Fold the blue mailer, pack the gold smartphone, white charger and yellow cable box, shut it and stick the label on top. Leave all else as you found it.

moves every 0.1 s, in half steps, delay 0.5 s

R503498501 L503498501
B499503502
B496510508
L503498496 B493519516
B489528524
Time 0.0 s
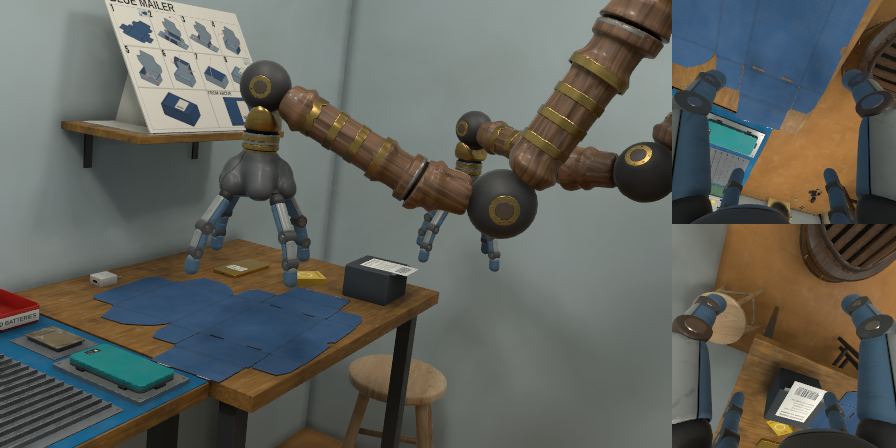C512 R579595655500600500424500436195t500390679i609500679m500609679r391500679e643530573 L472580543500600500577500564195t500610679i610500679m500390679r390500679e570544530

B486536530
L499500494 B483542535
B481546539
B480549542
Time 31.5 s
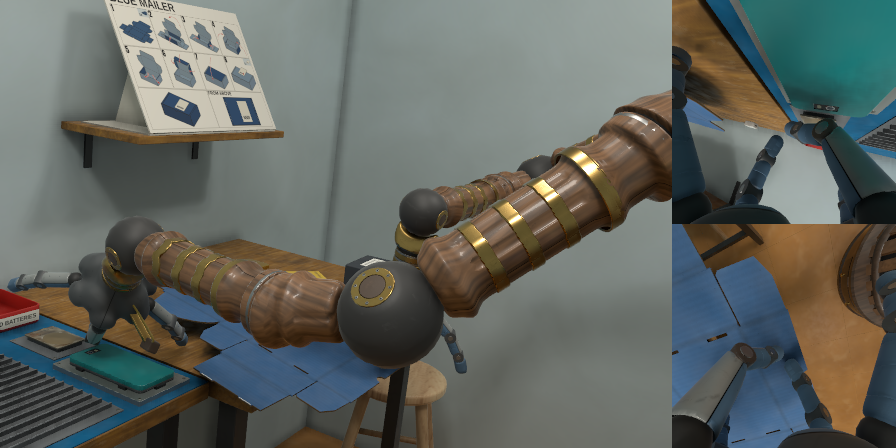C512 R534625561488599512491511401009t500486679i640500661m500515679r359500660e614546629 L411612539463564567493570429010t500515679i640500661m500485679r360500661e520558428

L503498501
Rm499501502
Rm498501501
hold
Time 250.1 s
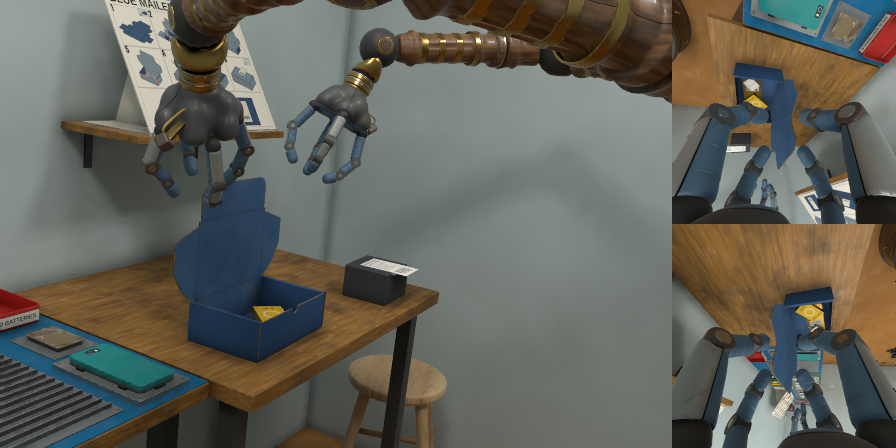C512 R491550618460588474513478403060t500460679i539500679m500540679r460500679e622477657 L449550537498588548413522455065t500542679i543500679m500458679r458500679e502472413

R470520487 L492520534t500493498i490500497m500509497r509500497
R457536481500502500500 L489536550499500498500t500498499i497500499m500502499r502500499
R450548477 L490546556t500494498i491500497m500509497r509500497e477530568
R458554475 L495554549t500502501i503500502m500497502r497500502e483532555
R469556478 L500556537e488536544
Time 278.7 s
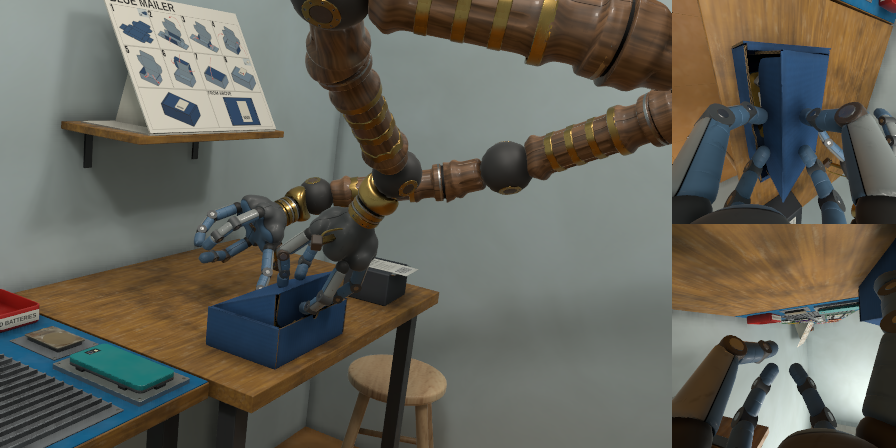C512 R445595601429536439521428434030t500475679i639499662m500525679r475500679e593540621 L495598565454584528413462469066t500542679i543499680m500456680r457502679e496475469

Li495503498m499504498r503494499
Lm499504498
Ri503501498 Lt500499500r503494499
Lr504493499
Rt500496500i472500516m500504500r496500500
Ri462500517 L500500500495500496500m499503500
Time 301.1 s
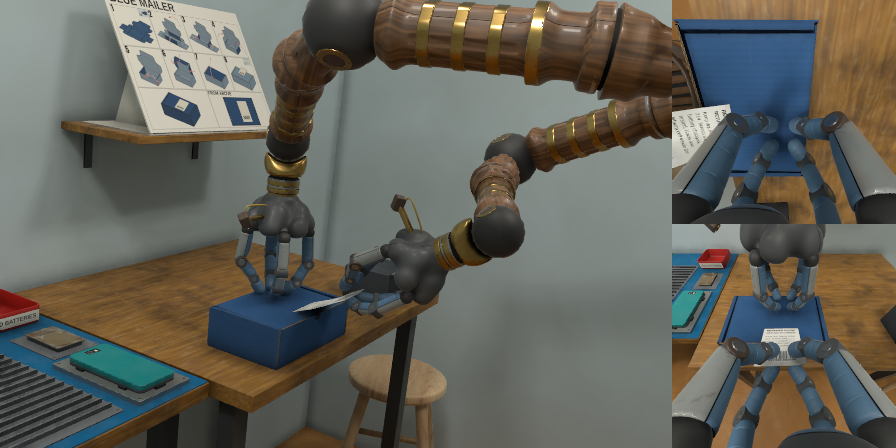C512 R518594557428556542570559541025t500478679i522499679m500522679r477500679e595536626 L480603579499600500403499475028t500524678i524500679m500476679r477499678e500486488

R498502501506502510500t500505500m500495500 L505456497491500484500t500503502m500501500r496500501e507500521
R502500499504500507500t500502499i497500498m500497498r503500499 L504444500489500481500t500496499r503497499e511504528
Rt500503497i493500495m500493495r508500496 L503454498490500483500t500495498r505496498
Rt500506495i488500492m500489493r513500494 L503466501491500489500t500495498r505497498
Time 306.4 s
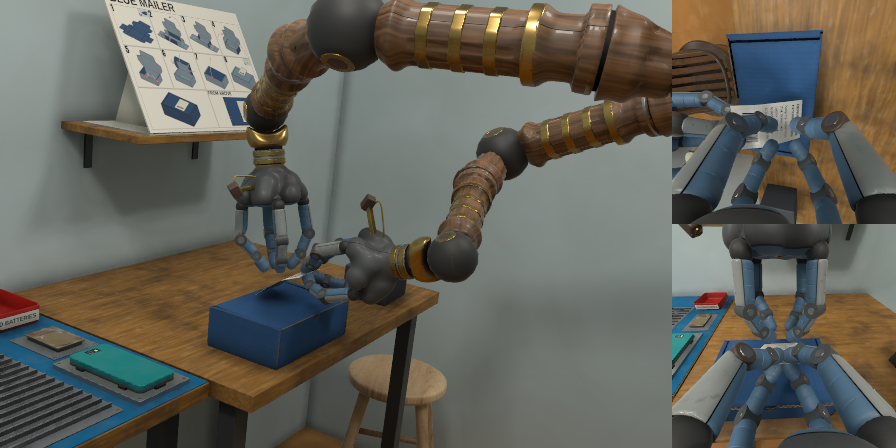C512 R497592570421533552558567547002t500489676i511500677m499510676r487500675e590533623 L481591579518598489404514474030t500525679i525500679m500475679r475500679e503486493

R507512496 L502534499
R505504497 L502520499
L503514498501502502500
R500498500t500504497i492500495m501493496r504500498 L505516497506502510500
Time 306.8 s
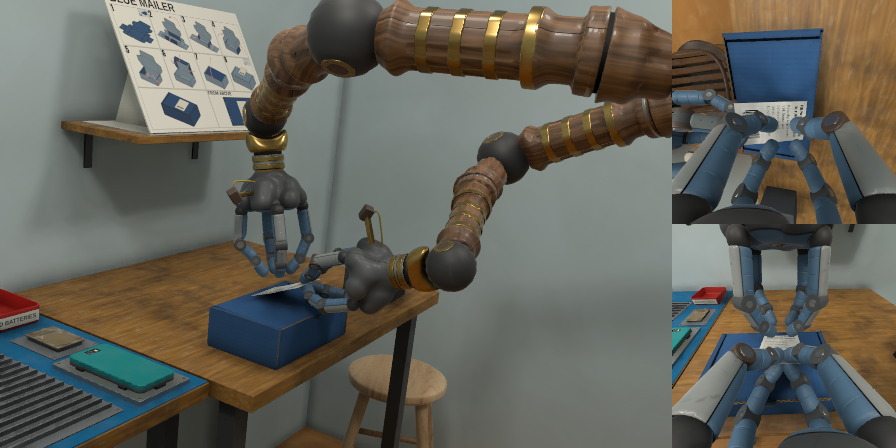C512 R498597569421535551559566546002t500489677i511500677m499511676r486500675e591535622 L481595579518598489404514474030t500525679i525500679m500475679r475500679e503489494

R498498501t500498501i502500501m501503502r494500503 L507518496511500519500t500503502
R497500502t500501500i498500499m501499500r499500501 L507520496515500522500t500505503r497502502
R495500503t500504498i493500496m501494497r503500498e500502500 L507522496514500520500r496503503e493482479
Rt500504498i494500497m501495497r504500498 Lt500507504
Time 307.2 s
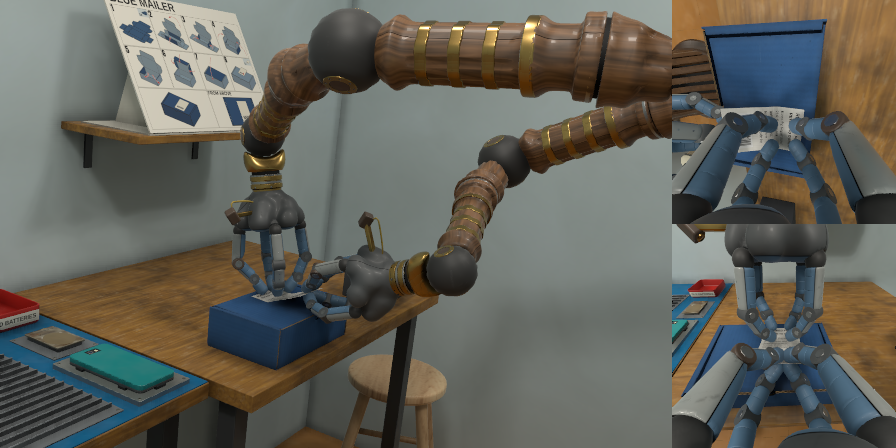C512 R499600569422537551561565545003t500489677i511500677m499511676r486500675e592537622 L480602579518598489404514474028t500523678i525500679m500475679r476499678e504493496

Rt500504498i493500496m502493496r505500498 L503520498502500503500t500507504i501500501r495503503
Rt500505497i492500495m502492495r506500497 Lm500498501r494503503
Lt500507504
Ri491500495m502492495 Lt500508504i502499502m500497502r493503504
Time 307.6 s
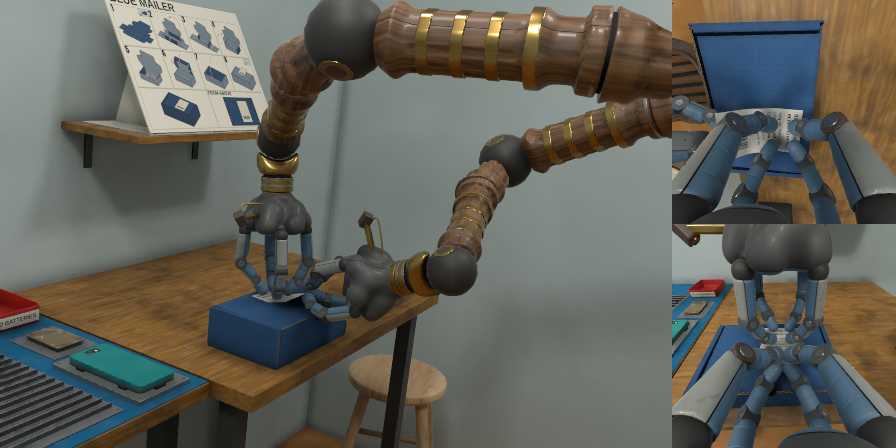C512 R499600569422537551561565545005t500487678i512500678m499512677r484500676e592536622 L481603579505600496403504475026t500521677i525500679m500476679r478498677e501488490

Rt500501498i496500497m502496497r502500498
Rt500494500i505500500m502505500r496500501 Lt500509504m501496502
Rt500489502i511500502m502510502r492500503 Lt500509504i503499502r492503503
Ri511500503m502511503r491499504 Lt500510504m501495502r491502503
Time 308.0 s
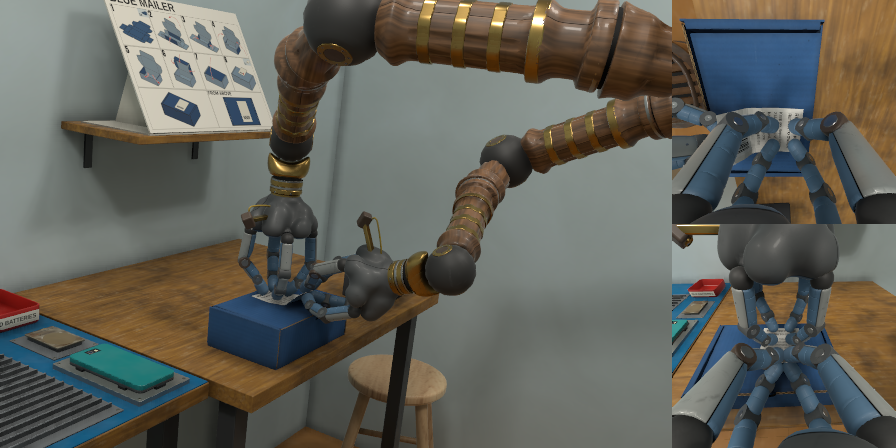C512 R498600569422538551561565545004t500488677i512500677m498512677r485500676e592537622 L481603579499600500403499475025t500522678i523501678m500477678r478500678e501485488

R500498500t500493502i509500502r491499504 Li504499502r491502504
R500500500i504500500m500506501r492500503 Lt500511504m500495502r491502504
Rt500499500i501500500r493500502 Lt500511505i504499503m500495503r491502505
Rm499505501r493501502 Lr490502505
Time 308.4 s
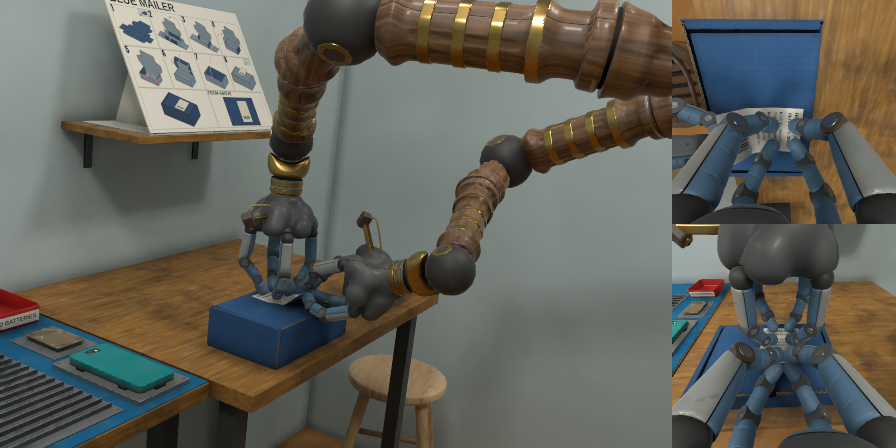C512 R498600569422537551561565545006t500487677i512500677m498513676r485501675e592537622 L481603579499600500403499475026t500522678i523501678m500477678r478500678e501485488

R502502499
R500500500 Li504499502r490501504
R500500500m499504502 Lm499495502
Rm499503502 Li505499502
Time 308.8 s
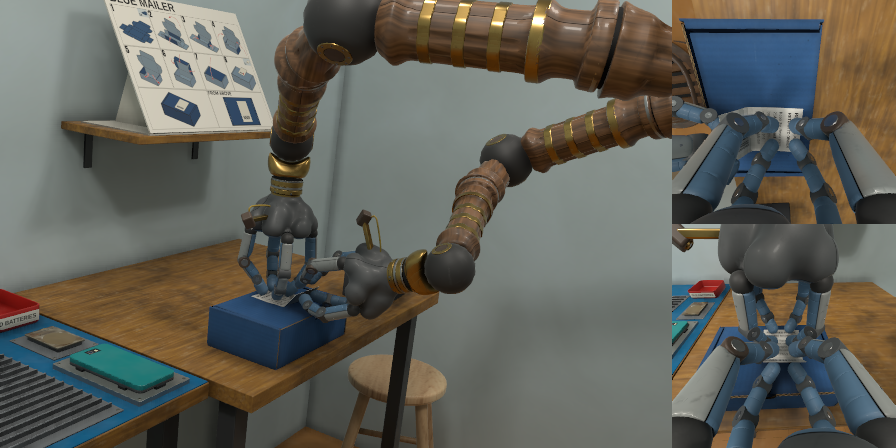C512 R498600569422537551561565545025t500477679i523500679m501521678r479499678e592536622 L481603579499600500403499475028t500523678i524500678m500476678r477501678e501484488

R502500499 Lr490500504
Rr497502502
Lt500510504r489500504
Rm499500500r499502501 Lm499495502
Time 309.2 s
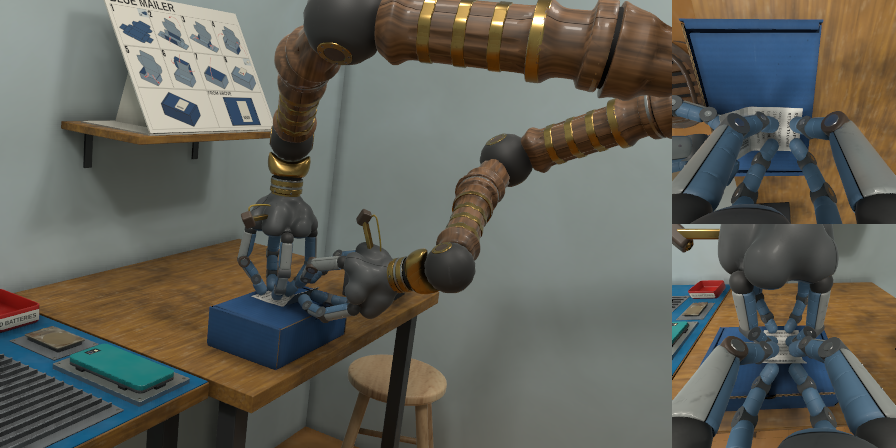C512 R498599569422537551561565545027t500477679i523500679m500523678r476499679e592536622 L481603579499600500403499475029t500525679i524500679m501476679r476501679e501484488

Li506499502r489499504
Rm499499500r500502500
Rm499499499r501502499
Rm499499499 Lm498495502
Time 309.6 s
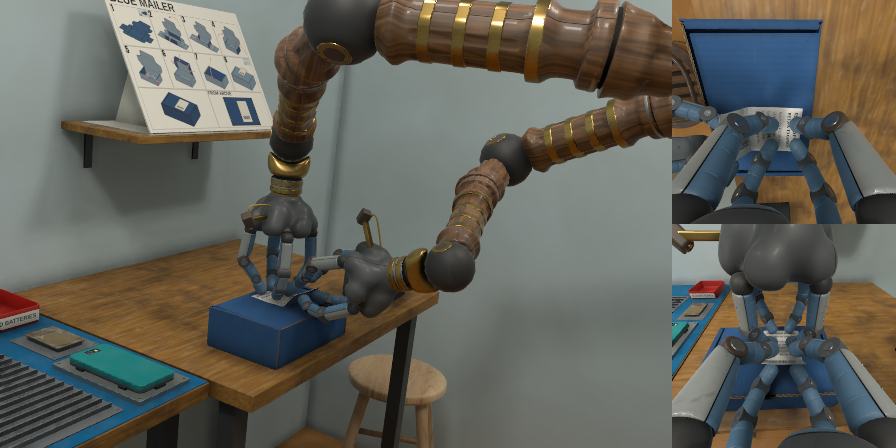C512 R498599569422537551561565545029t500477679i523500679m500525680r474499680e592536622 L481603579499600500403499475029t500525679i524500679m501476679r476501679e501484488

Rm499499499r501502499
R504500500499500498500
R506500499498500497500 Lm498495502r490498504
R509500495495498496500r500501500
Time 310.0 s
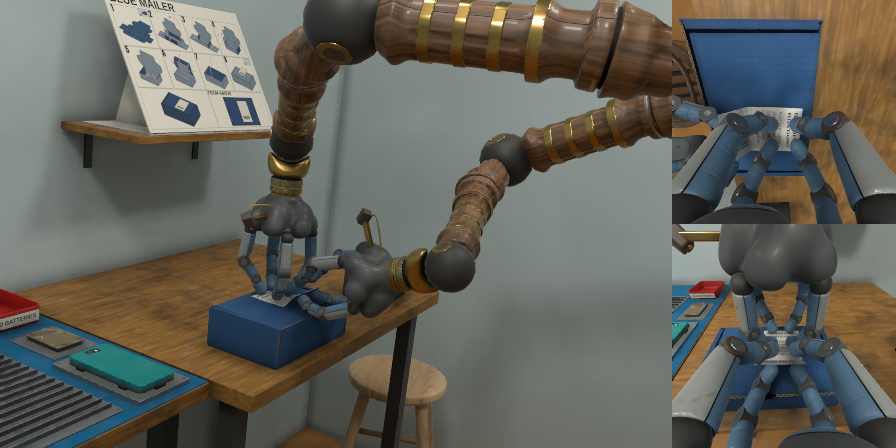C512 R498599569422537551561565545029t500477679i523500679m500525680r474500680e592536622 L481603579499600500403499475030t500525679i525500679m501475679r475501679e501484488

R513500490494498494500
R516498491495500491500m500500501
R514498492495502491500 Li505499502
R510500494496500493500m501500500r501499500
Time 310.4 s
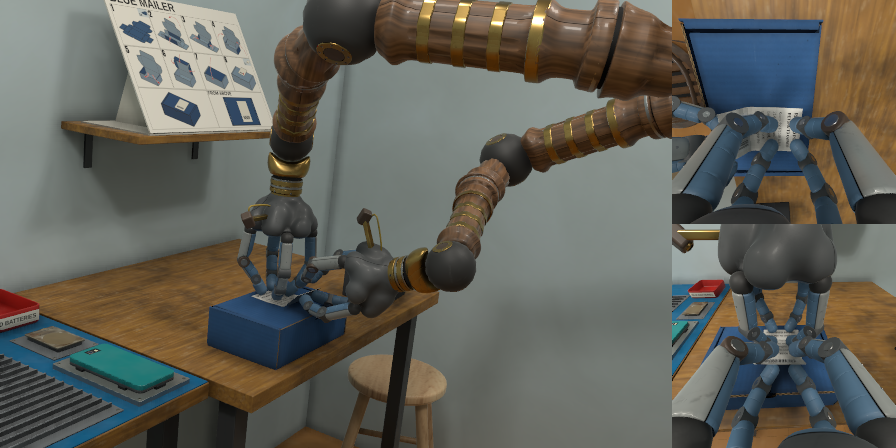C512 R498599569423538551561565545027t500477679i523500679m499524679r476500679e592536623 L481603579499600500403499475030t500525679i525500679m500475679r475501679e501484488

R508500498498500497500 Lr491497504
Lt500509504
Lt500509503i505500501
hold
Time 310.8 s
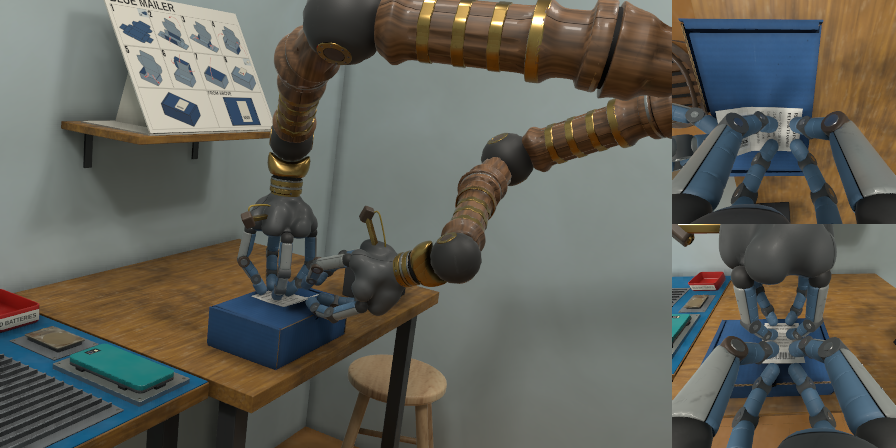C512 R501599567425544548565563543027t500477679i523500679m499524679r476501679e593536624 L481603579499600500403499475030t500525679i525500679m500475679r475501679e501484488

hold
hold
Lt500508503
R500500500 Lt500501500i498500499m499502499r500498500
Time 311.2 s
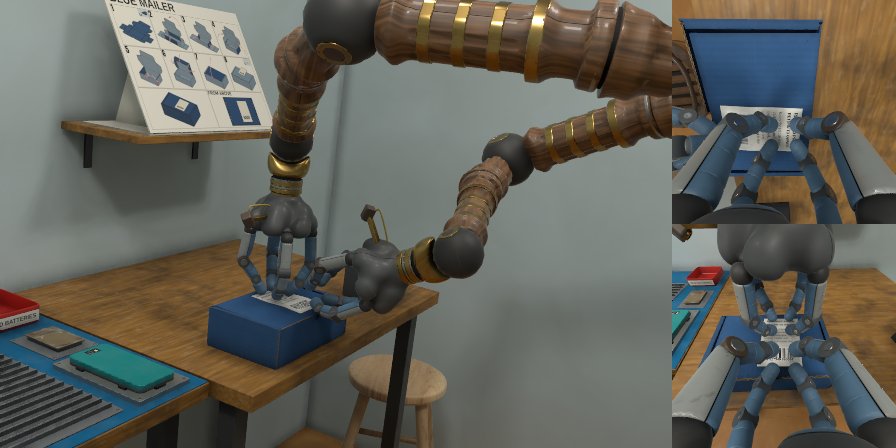C512 R503599567426547548566563542027t500477679i523500679m500523679r477500679e593536624 L481603579499600500403499475030t500524679i525500679m500475679r475501679e501484488

R498500501 Lt500496498i493500497m499508497r507499497
L502522496t500492496i488500494m499512494r512499494
Lt500489495i484500492m500516492r517500492
Lt500490496i486500492m500514492r514501492
L511512499500502496500t500496499i494500497m500506497r506500497
Lt500512508i513500507m500486507r486500507
R507498496499500498500 Lt500515509m500486507
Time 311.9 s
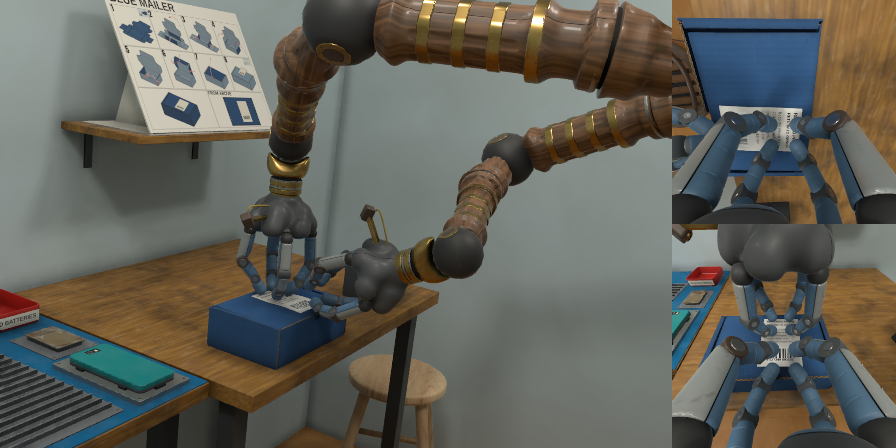C512 R502599567426547548566563542027t500477679i523500679m500523679r477500679e593536624 L481603579499600501403499475028t500524677i525500678m500477678r476500678e500485488

R514498492 Lt500517509i511500506m500487506
R524494486498500497500 L503514498t500517509i509500505m500489505r489499506
R535490480497500495500 Lt500517508i508499504m500490504r489499505
R547482473496500493500 L501514497t500518508i508499504m500490504r489498505
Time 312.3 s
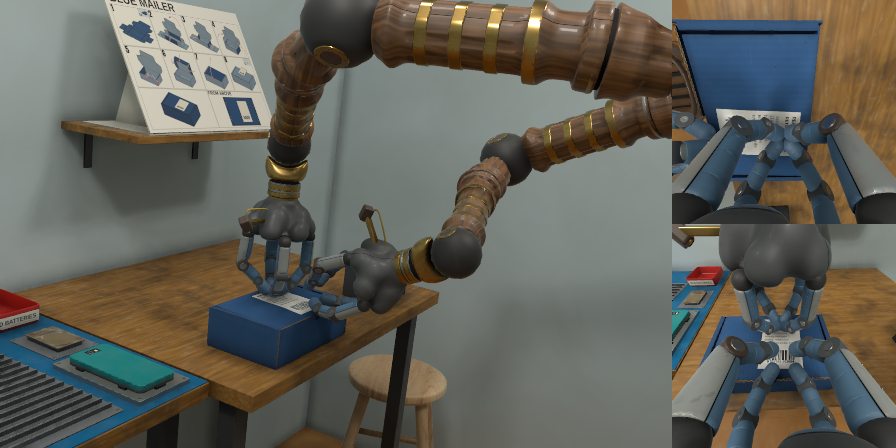C512 R502599567426547548566562542027t500477679i523500679m500523679r477500679e593536624 L480605579499600500403499475004t500513672i512500671m500489672r489501672e500485488

R556474466493500492500 L502514495t500518508i508499504m500491504r489498505
R551474469495500491500 L505514493t500518508i508499504m500492504r489498505
R537480477496500493500 L508512491t500518507
R520488486 L516514484t500517506
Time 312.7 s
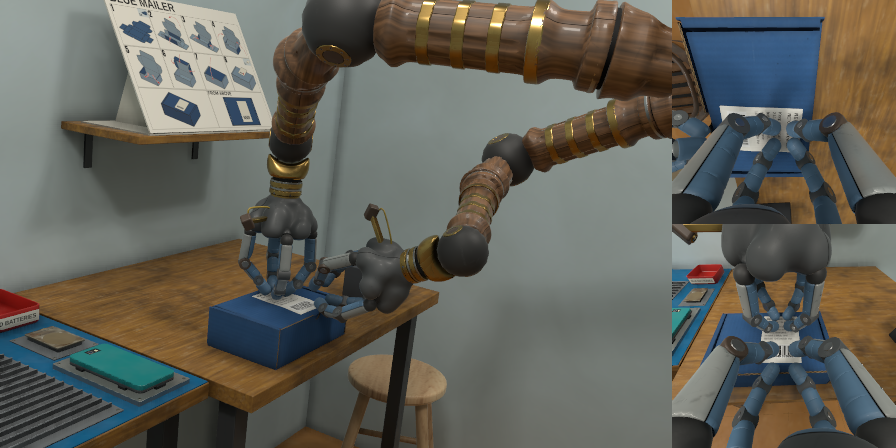C512 R505598565426548547567562541027t500477679i523500679m500523679r477500679e593536624 L481604579499600500403500476019t500518676i520501676m500480676r481501676e500485488

L525516479m500497502
L532518475i502499501e498500492
R502500499 L535520473t500507502i501499500m500500501r499498500
L537522472t500503502i500499500m501500500r501499500
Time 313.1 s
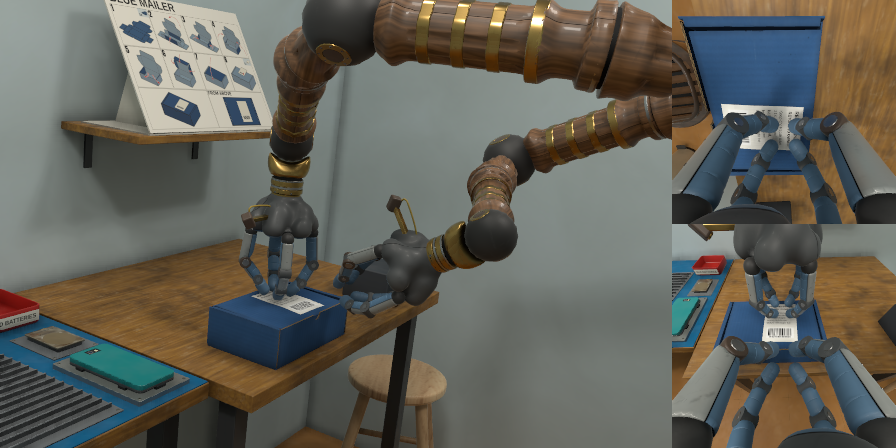C512 R516594559429554545570560539027t500477679i523500679m500523679r477500679e594536625 L482603579499600501403500476030t500523678i525500679m500474679r476500679e500484488

L537522472497498495500t500499500i499500499m501501499r505501498
L535522473t500495499i499500499r506501497
L535522476t500493499i497501499
L529520482t500492498i497501499m500502499
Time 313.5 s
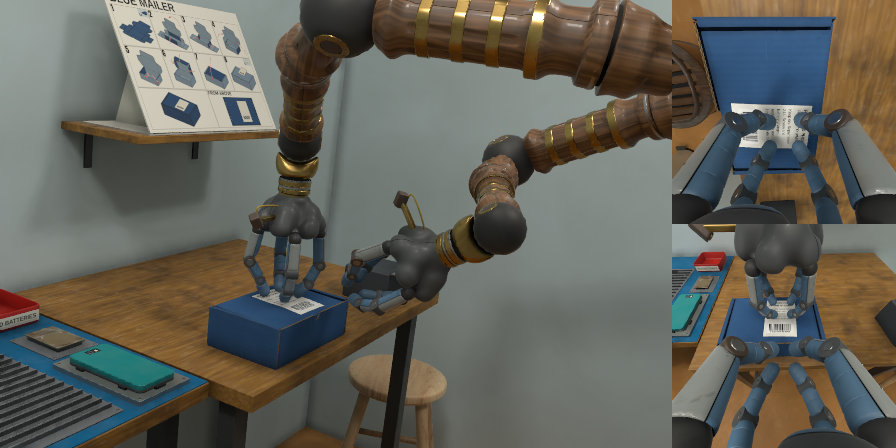C512 R519592557430556544571559538027t500477679i523500679m500523679r477500679e594537624 L485603577498600501403498476043t500534682i529500681m500471681r469500682e500481485

L521518488t500491498e498520501
L515512494t500492498e499516503
L511504496t500493498
L503494501t500495499
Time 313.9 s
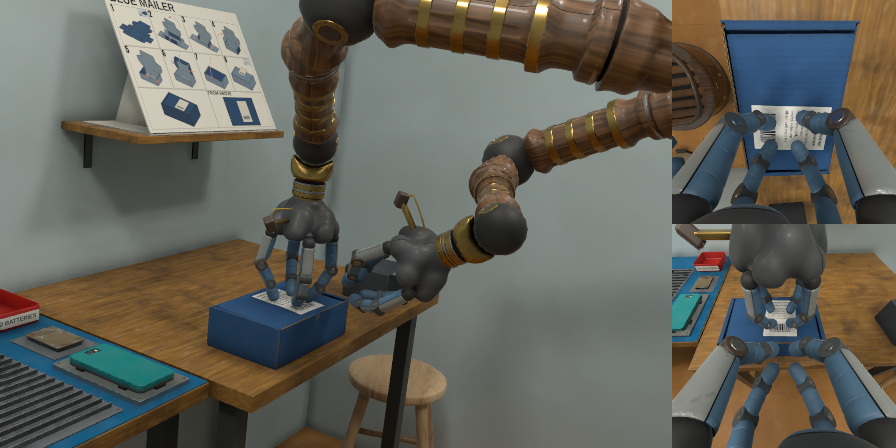C512 R519592557430556545571559538027t500477679i523500679m500523679r477500679e594537624 L491603573496600500403496476043t500536682i528499680m500473680r472500680e499478483

L493484504t500497499
L474482515t500500499
L456490527t500502500e505524525
L447498532e507534533
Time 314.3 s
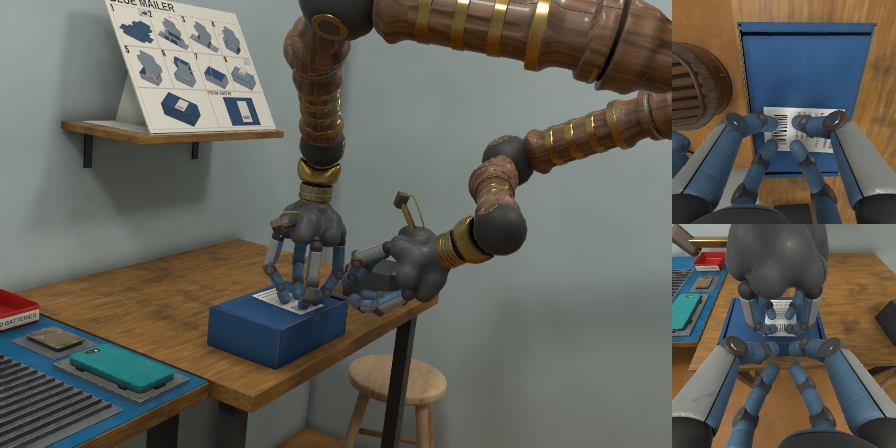C512 R519592557430556545571559538027t500477679i523500679m500523679r477500679e594537624 L494603571497600500403497476033t500527680i525500679m500475679r474500679e499477482

L449502531e508534530
L465510520
L484516512
L499518503
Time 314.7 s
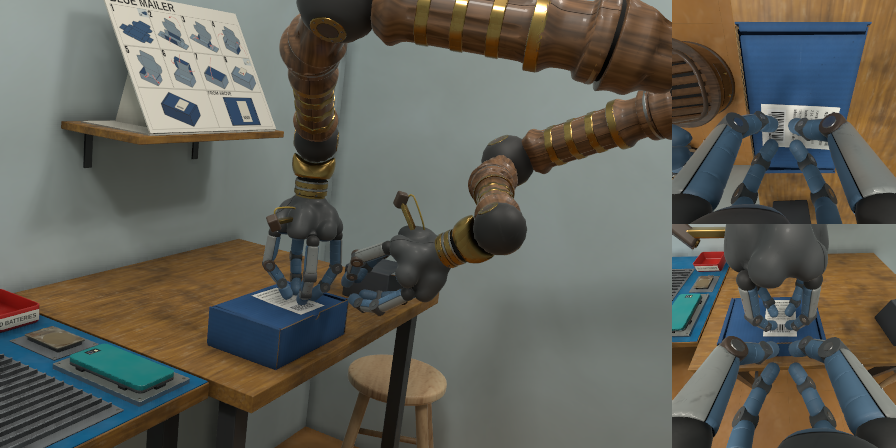C512 R519592557430556545571559538027t500477679i523500679m500523679r477500679e594537624 L491601572499600500403499475028t500522678i525500679m500475679r474500679e499478482

L502514499t500502501r500501501
L502516499
Lt500503501
hold
